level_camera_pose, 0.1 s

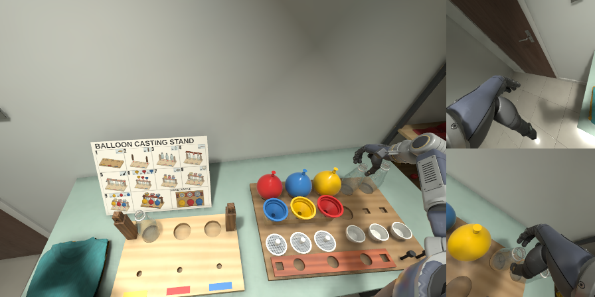R 537 580 486, 0 100 0, -8 0 100, 46, tips 15 16 125, 23 77 125, 6 77 125, -10 40 66, -22 39 60. L -693 300 -45, 0 100 0, 87 0 -49, 96, tips 15 12 123, 21 -106 124, 4 -106 125, -13 -107 122, -28 -104 102. Base. Camera 1546, 0 70 71, 100 0 0
R634645372500600500492500600046t500500500i500500500m500500500r500500500l500500500 L327575239500600500587500451096t500500500i500500500m500500500r500500500l500500500 B500500500

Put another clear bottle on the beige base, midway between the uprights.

R634645372500600500492500600044t500503500i500497500m500498500
